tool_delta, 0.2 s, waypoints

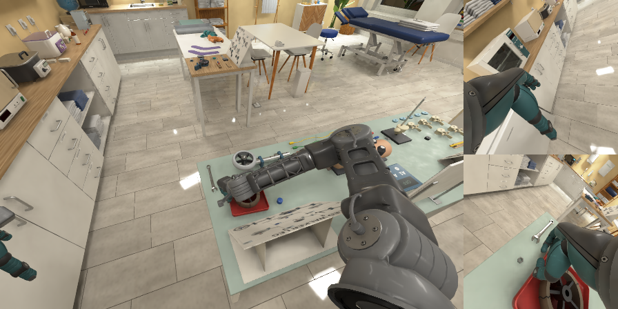R -31 712 413, 1 100 0, -50 1 87, 6, tips 17 31 104, 18 61 105, 6 43 73, -10 40 64. L -409 376 91, 0 100 0, 86 0 -51, 96, tips 15 12 123, 21 -106 124, 4 -106 125, -13 -107 122. Head -60 47. Camera 767, 0 73 68, 100 0 0

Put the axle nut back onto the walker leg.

R504497510500501499507t500497502i499506502m500500501r500500501 L500500500500500500500 E501500
